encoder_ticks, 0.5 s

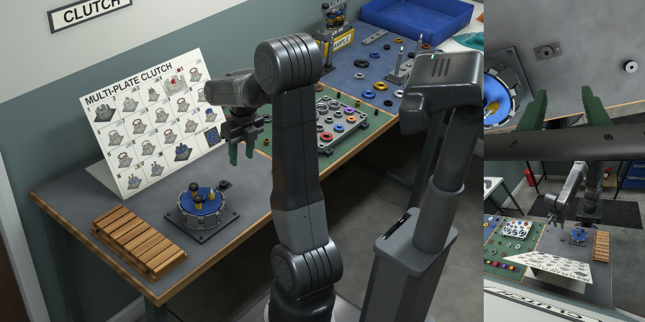R joints 19 25 94 0 61 -11, 440 -202 983, 0 1 -100, -14 -99 -1, 44. Torso joints 434. Base. Camera -395 713 1945, 53 -58 -62, -73 -69 2
2268,2331,3120,2052,2744,1919,44,434,0,0,2048

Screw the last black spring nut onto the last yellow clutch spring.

2416,2427,3063,2047,2703,1229,44,434,0,0,2048
